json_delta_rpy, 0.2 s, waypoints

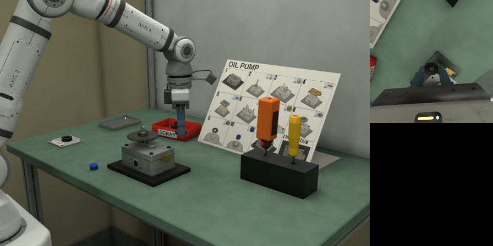R 588 -63 120, 1 0 -100, -65 -76 0, 34. Camera -182 -963 491, 63 72 -29, 75 -66 -2

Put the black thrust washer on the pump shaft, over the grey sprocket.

{"arm": {"position": {"x": -34.6, "y": 33.3, "z": 27.0}, "rotation": {"roll": 0.1, "pitch": 0.1, "yaw": -0.8}, "grip": 0.00}}
